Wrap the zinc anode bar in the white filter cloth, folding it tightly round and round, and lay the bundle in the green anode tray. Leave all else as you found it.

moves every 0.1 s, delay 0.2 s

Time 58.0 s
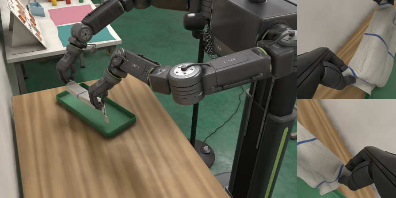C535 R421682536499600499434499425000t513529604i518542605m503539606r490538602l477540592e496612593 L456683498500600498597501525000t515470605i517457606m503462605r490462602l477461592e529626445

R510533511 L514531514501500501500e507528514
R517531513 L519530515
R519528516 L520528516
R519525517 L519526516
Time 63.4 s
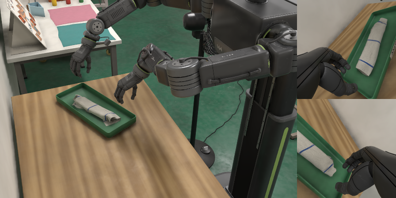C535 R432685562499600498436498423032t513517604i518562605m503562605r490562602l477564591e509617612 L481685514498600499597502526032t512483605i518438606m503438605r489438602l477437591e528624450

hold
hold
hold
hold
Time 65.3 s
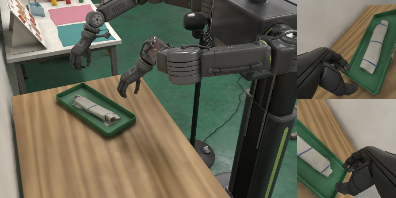C535 R433679564499600498436498423032t513517604i518562605m503562605r490562602l477564591e511614615 L484679514499600499597502526032t512483605i518438606m503438605r489438602l477437591e527614449

done
